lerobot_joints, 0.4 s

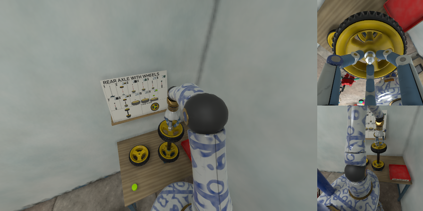R joints -19 23 -13 98 5 60 143, 511 71 1007, -1 -1 -100, -74 -67 1, 29, tips 0 -23 147, 19 11 147, -19 12 147. Torso joints 537. Base. Camera 26 152 1572, 78 0 -63, 0 -100 0
{"j1.pos": -19.1, "j2.pos": 23.0, "j3.pos": -12.8, "j4.pos": 98.5, "j5.pos": 5.2, "j6.pos": 59.7, "j7.pos": 142.5, "grip.pos": 20, "thumb_x.pos": 0.0, "thumb_y.pos": -22.6, "thumb_z.pos": 146.9, "index_x.pos": 19.4, "index_y.pos": 10.9, "index_z.pos": 146.5, "middle_x.pos": -19.3, "middle_y.pos": 11.6, "middle_z.pos": 146.8, "t1.pos": 536.6, "forward.pos": 0.0, "left.pos": 0.0, "turn_left.pos": 0.0}

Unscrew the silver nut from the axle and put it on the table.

{"j1.pos": -19.7, "j2.pos": 23.2, "j3.pos": -13.5, "j4.pos": 98.6, "j5.pos": 5.8, "j6.pos": 59.6, "j7.pos": 146.1, "grip.pos": 13, "thumb_x.pos": 0.0, "thumb_y.pos": -16.6, "thumb_z.pos": 146.9, "index_x.pos": 15.4, "index_y.pos": 8.9, "index_z.pos": 146.5, "middle_x.pos": -14.3, "middle_y.pos": 8.6, "middle_z.pos": 146.8, "t1.pos": 536.6, "forward.pos": 0.3, "left.pos": -0.1, "turn_left.pos": 0.0}
